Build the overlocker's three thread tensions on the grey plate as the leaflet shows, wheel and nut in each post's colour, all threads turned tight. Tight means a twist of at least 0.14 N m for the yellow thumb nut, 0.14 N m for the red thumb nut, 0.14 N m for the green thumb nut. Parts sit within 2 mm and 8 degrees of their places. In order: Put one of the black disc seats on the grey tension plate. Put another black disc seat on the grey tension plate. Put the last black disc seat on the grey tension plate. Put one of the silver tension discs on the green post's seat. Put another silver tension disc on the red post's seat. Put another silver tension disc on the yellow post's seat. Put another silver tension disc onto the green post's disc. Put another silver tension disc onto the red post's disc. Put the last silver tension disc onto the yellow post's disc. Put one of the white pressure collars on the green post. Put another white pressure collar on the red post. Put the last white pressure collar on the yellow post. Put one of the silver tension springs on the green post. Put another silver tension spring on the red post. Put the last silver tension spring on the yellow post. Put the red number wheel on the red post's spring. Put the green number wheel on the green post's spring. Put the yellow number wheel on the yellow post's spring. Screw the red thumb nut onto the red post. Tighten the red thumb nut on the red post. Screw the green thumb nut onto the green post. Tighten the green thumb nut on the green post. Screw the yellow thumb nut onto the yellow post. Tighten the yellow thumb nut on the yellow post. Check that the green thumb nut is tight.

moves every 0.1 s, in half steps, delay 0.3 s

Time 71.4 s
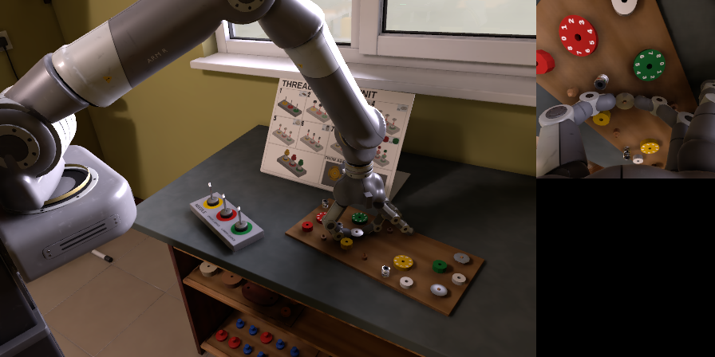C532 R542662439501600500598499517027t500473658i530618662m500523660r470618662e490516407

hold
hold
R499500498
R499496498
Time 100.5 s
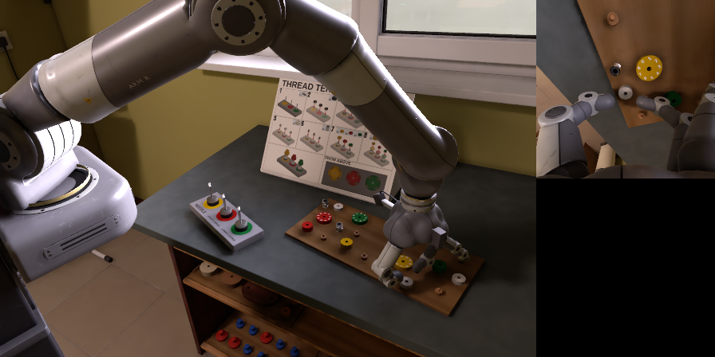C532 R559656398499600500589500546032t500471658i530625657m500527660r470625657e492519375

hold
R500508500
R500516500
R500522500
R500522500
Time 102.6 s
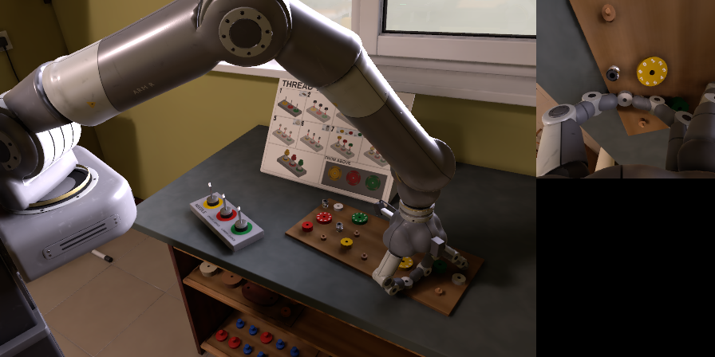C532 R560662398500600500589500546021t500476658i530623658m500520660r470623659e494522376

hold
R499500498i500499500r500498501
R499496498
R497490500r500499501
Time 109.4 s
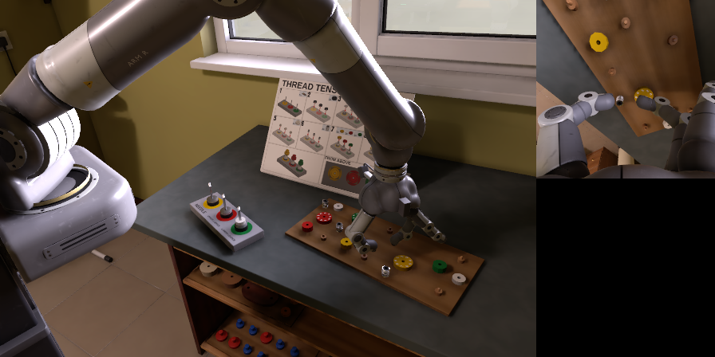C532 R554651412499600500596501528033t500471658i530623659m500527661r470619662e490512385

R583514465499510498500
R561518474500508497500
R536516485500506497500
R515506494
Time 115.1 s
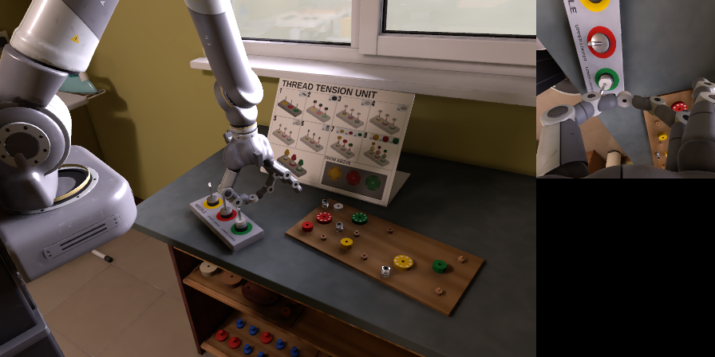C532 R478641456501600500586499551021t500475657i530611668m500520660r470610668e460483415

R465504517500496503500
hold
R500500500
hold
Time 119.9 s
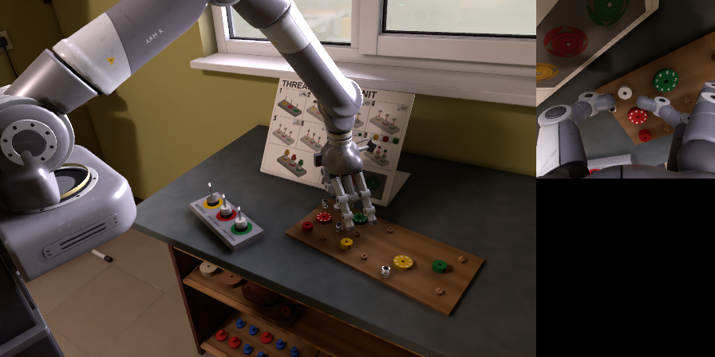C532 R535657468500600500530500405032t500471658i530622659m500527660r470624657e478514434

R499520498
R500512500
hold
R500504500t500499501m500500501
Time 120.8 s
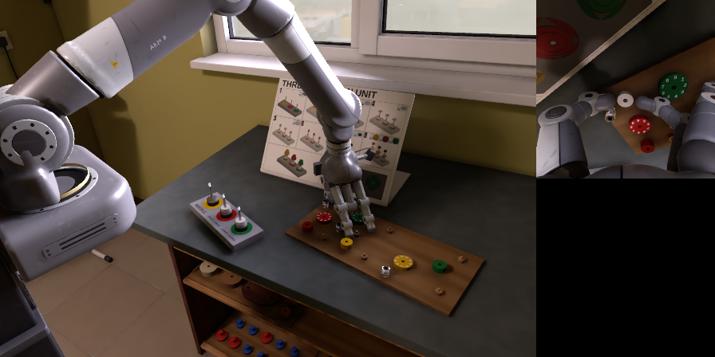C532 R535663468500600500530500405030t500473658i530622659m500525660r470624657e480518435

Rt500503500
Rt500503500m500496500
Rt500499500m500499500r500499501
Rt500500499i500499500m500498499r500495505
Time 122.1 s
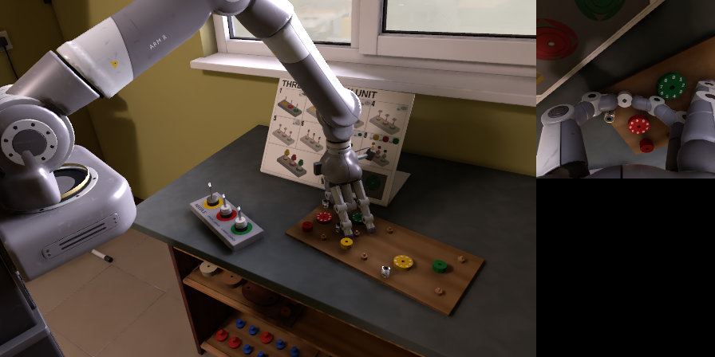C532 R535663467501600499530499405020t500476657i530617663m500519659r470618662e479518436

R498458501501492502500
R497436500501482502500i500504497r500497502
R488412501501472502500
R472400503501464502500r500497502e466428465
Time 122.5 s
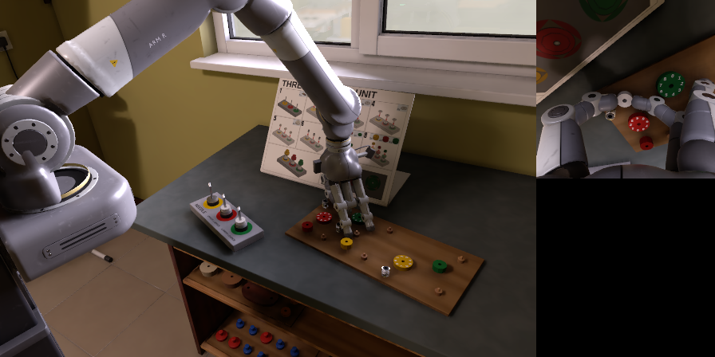C532 R535660468501600499530499405020t500476657i530613667m500519659r470615665e479516435

R437420510500460500500e458428471
R406452511498460501500
R388480514498460501500
R382498516498460501500
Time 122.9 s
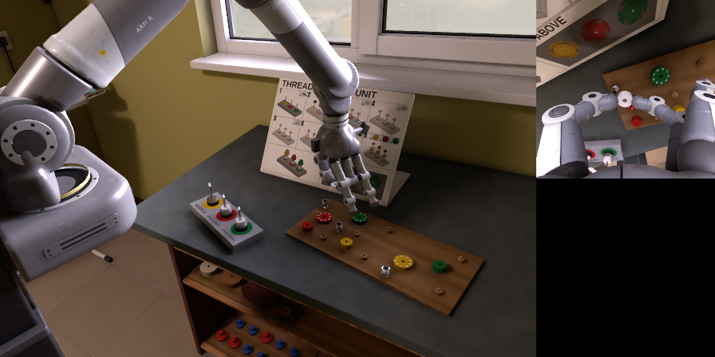C532 R532643468500600500549500413020t500476658i530614666m500519660r470612667e473503430

R381504515498460501500
R380504518500460503500
R382504516501462502500
R381506515500462500500
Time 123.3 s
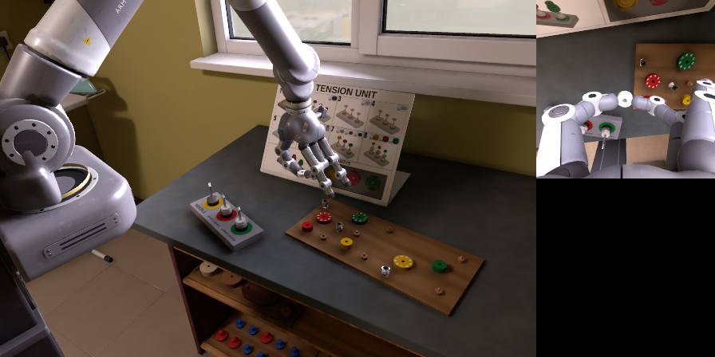C532 R509636471501600500573499431020t500476658i530614666m500519660r470611667e462491428

R381506515498460501500
R382504516500460503500
R385504514500460503500
R391504512498462501500e462490516
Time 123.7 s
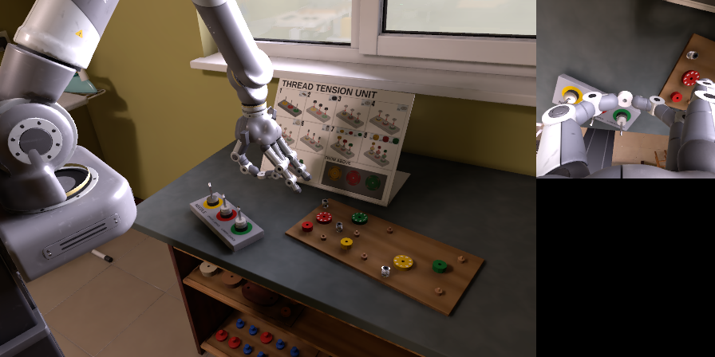C532 R483637475501600500590499456020t500476658i530614666m500519660r470611667e452485431

R413508511500470500500e472496516
R443510508501480502500
R472508503500490503500
hold
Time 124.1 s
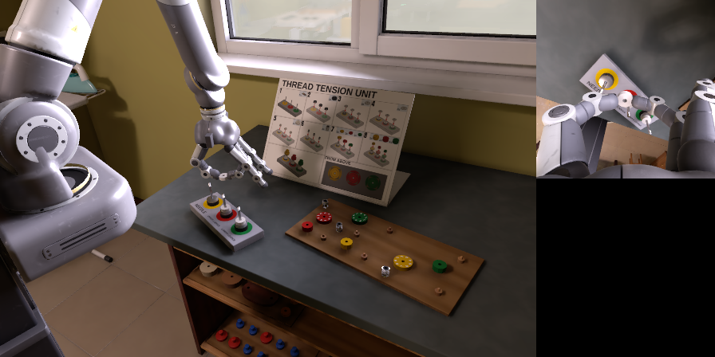C532 R458638479500600500599500486020t500476658i530614666m500519660r470611668e442482435

hold
hold
R502504499
R500508500
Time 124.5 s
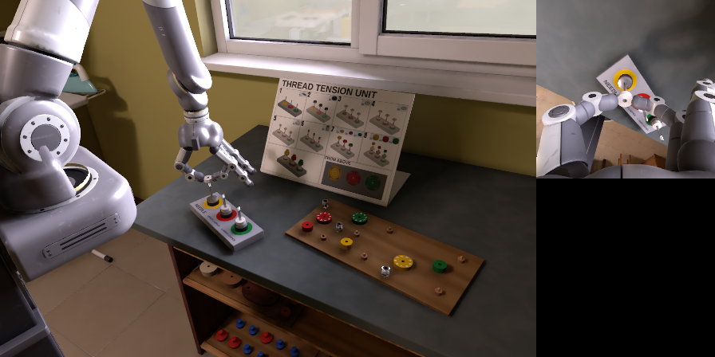C532 R450640480500600500600500495020t500476658i530614666m500519660r470611668e440482437

R500508500
R500508500
R500510500
R500516500
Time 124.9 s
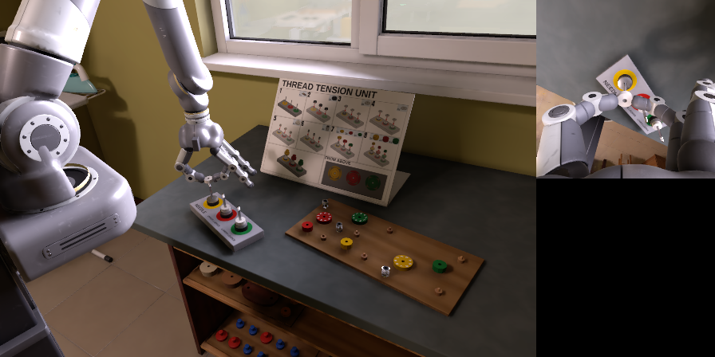C532 R450641480500600500600500495020t500476658i530614666m500519660r470611668e441483438

R502530499502500499500
R502542499
R499546498
R500540500i500502498
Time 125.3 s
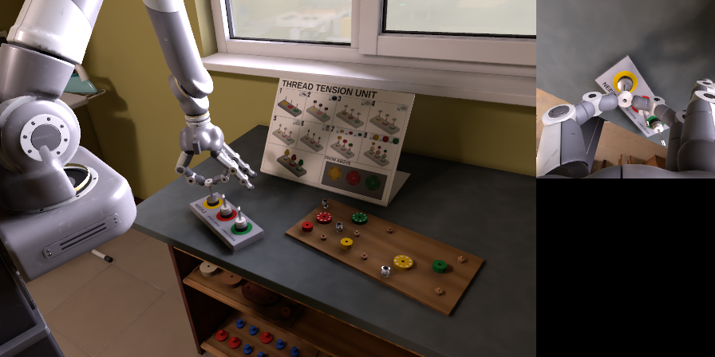C532 R450643480499600500600501495020t500476658i530614666m500519660r470611668e441484440

R500522500t500501500i500501499m500499500
R500508500t500499500i500501500m500501500
Rt500498500m500502500
Rt500496500m500503500
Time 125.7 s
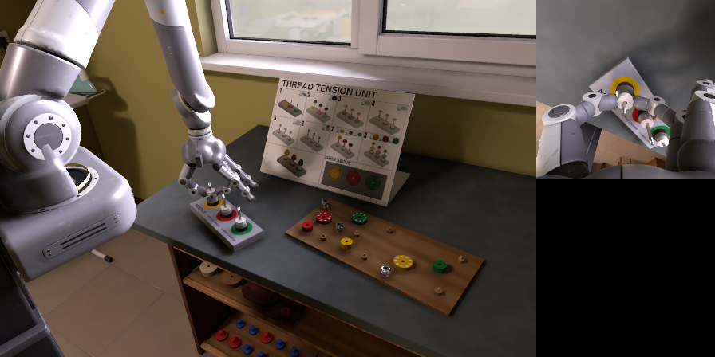C532 R450653480500600500600500495020t500476658i530614666m500519660r470611668e443491447

Rt500495500i500501500m500504500
Rt500497500i500502499m500504500r500503498
Ri500506495m500503500r500508494
Ri500507494m500502500r500510492
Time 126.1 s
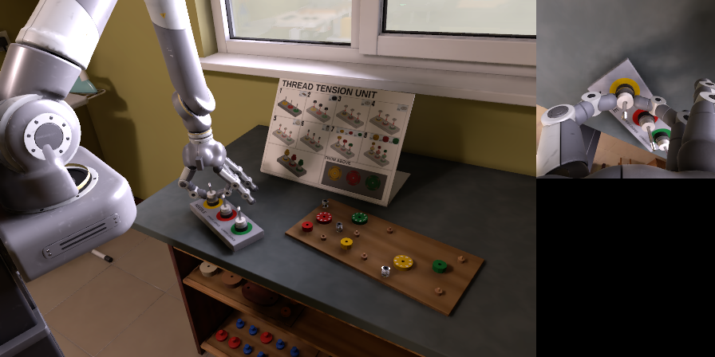C532 R450654480500600500600500495024t500475658i530613666m500521660r470611668e443491448

R500496500i500505496r500509493
R500486500i500505496r500507495
R500464500i500505496
R504442499500498500500t500501500i500505495r500502498
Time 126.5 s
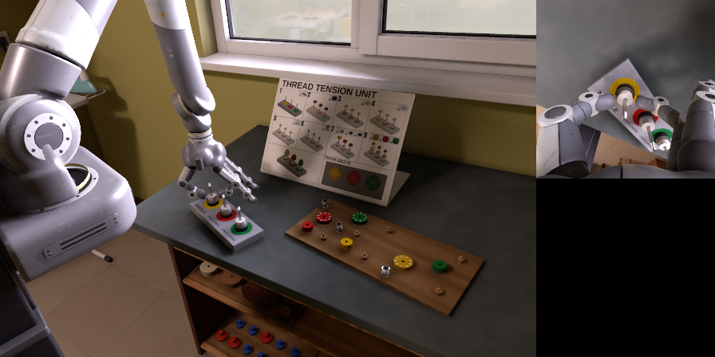C532 R450654480500600500600500495030t500472658i530616664m500525660r470617663e443491448

R520424490500490500500t500503499i500502498m500497499r500499501
R541420481498482501500t500503500i500503497m500498500r500502498
R573458470498472501500t500502499i500503497m500497499r500501499
R601504461498464501500i500501499m500498499r500498501
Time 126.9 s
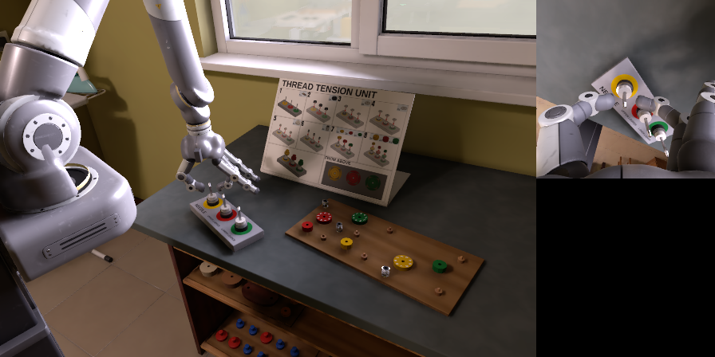C532 R450646480500600501600500496031t500472658i530621660m500526660r470623659e441486442

R615528456498460501500t500499500i500505496m500499500r500502498
R613530454500460500500t500501500i500503498m500498500r500501499e583532460
R611528454500460500500t500500501i500505496m500501501r500506494e579536455
R611528454500460500500i500504496r500505496e573538455
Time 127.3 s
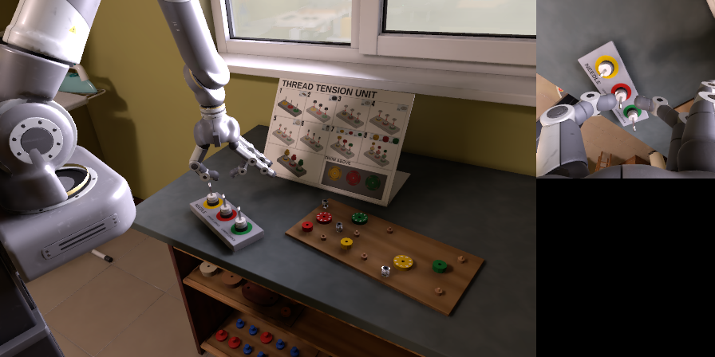C532 R465637473500600500599500516026t500474657i530619662m500523659r470621661e448481429

R611528454502460499500e569540453
R611528454500460497500r500503497e565542451
R611528454499458498500i500504496r500504496e561548451
R610528457500460500500i500503497r500504496
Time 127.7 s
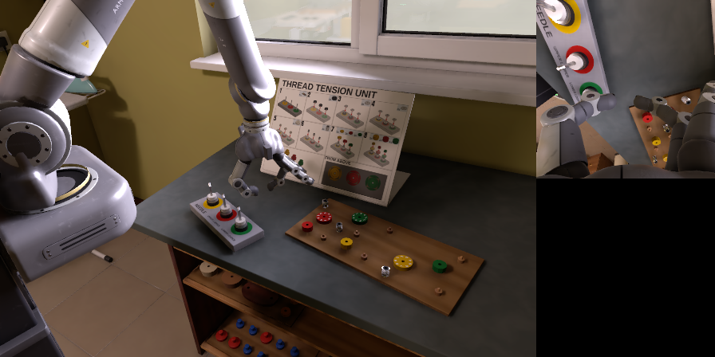C532 R489644463499600500589501546026t500474658i530623659m500523660r470620661e466490419

R610528457502460499500r500505496
R603528457500460497500
R577528467500468497500i500503497r500504496
R550526480499478498500r500501499
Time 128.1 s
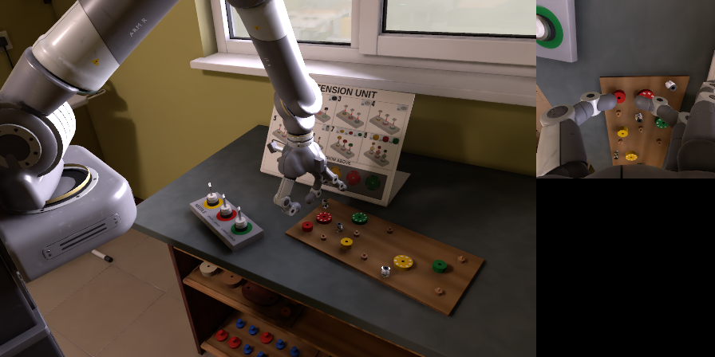C532 R514650453499600500571501571026t500474658i530621660m500523660r470620661e480500407

R521514492499488498500
R506504498i500503497
hold
Ri500503497
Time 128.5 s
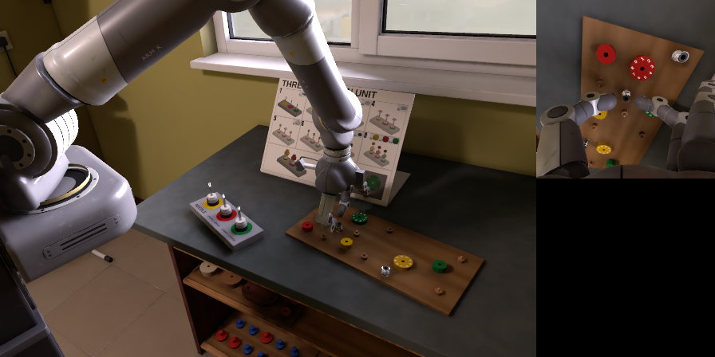C532 R531656446499600500551500586026t500474658i530619662m500523660r470624657e488511400

Ri500503497
Ri500503497
R498504501
R500510500i500505496
R501516502
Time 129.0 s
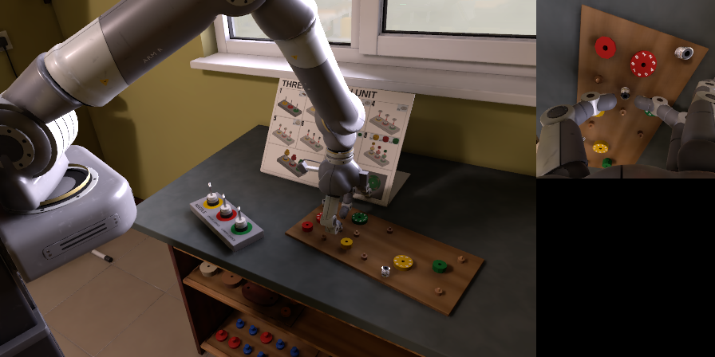C532 R532657445500600500550500587026t500474658i530617664m500523660r470624657e489511400

R501520502
R500518500i500505496
R499512498i500505496
R499506498
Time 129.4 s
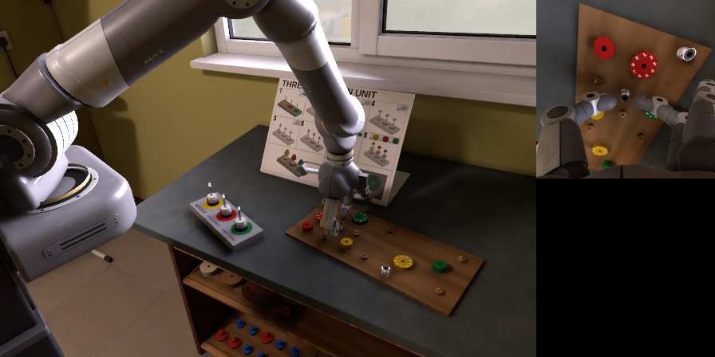C532 R532659445500600500550500587026t500474658i530618663m500523660r470624657e489513400

hold
hold
Rt500505500m500496500
Rm500495500
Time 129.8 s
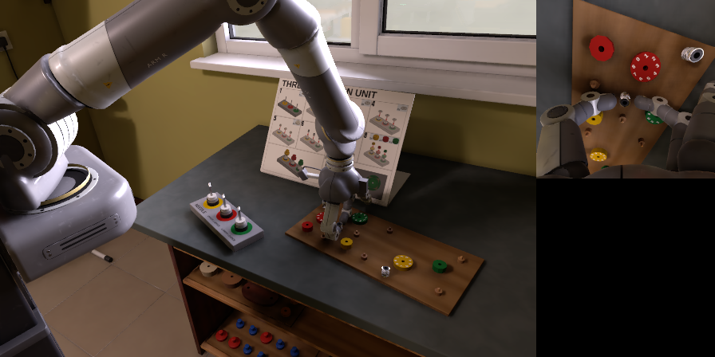C532 R532661445500600500550500587026t500474658i530623658m500523660r470624657e490515401

Rt500505500m500495500
Rt500504500m500495500
Rt500503500m500495500
Rt500503500m500495500
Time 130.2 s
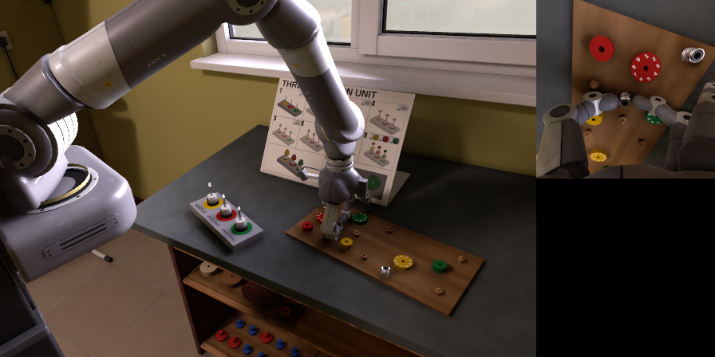C532 R532662445500600500550500587019t500478658i530623659m500520660r470624657e490515401

Rt500499500m500499500
Rt500500498i500500499m500498498r500497502
Ri500498502r500495504
Rt500503499i500497503m500497499r500493506
Ri500498502r500493505
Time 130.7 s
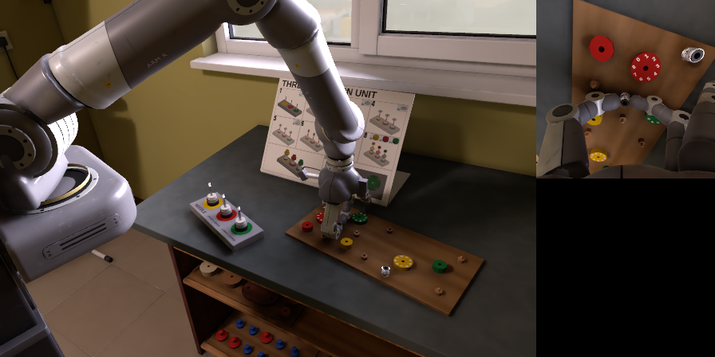C532 R532661445500600500550500587013t500480659i530623659m500516661r470624657e490514401

Rr500492506
Ri500498502m500497499
Rt500501499r500496503
R500496500
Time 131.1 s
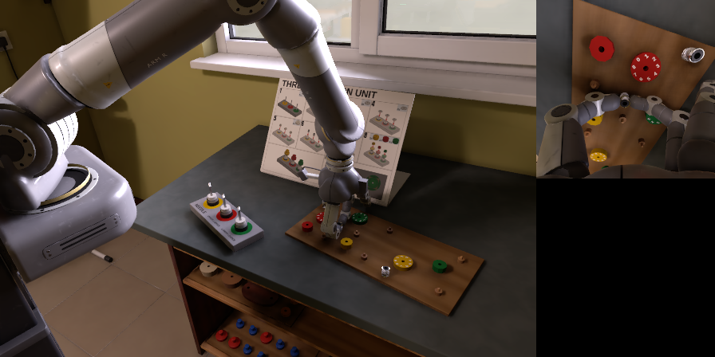C532 R532662445500600500550500587012t500480658i530619662m500515660r470618663e490515401

R500492500
R500488500
R496480501
R481468502500504500500
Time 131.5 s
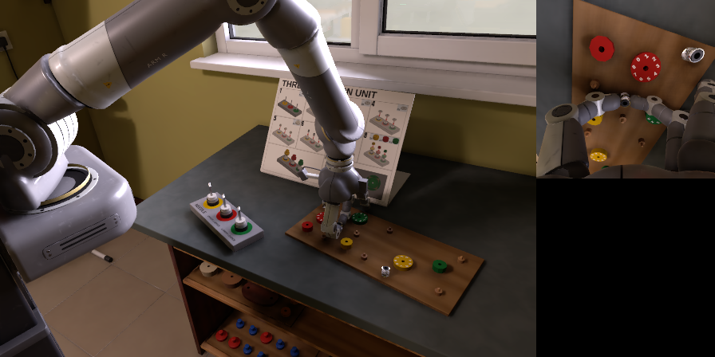C532 R532661445500600500550500587012t500480658i530617664m500515660r470611667e490514401

R460456503500510500500
R425458504500516500500
R399464506500518500500e454438509
R385468507501520502500e448438514
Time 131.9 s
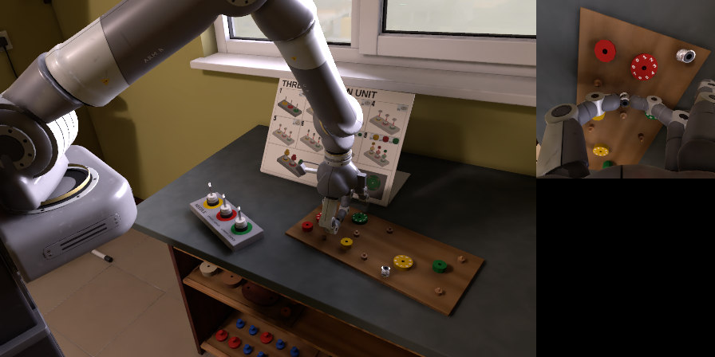C532 R530657446500600500551500586012t500480658i530617664m500515660r470611668e488510401

R384468505501520502500e442440523
R384470505498520501500e439442526
R385470507498520501500e438448527
R388470507500520503500
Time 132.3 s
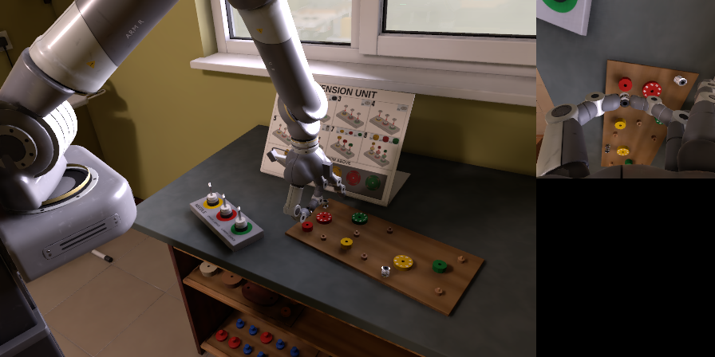C532 R510648447501600500562499578012t500480658i530617664m500515660r470611668e478496403

R394472505500520503500
R415482504500516503500
R442494503500510503500
R472500503500506503500
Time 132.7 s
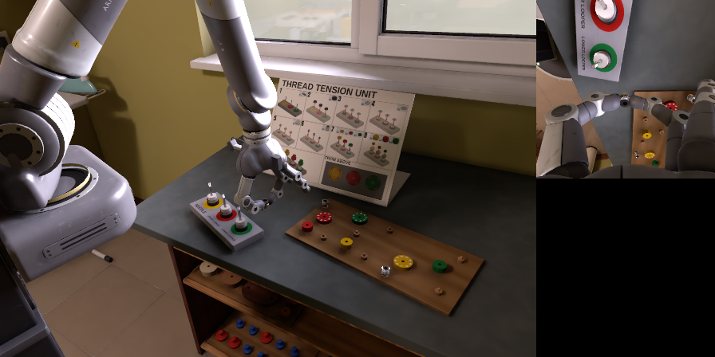C532 R485641449501600500574499568012t500480658i530617664m500515660r470611668e463484409

R493500500
R500500500500500500500
hold
hold
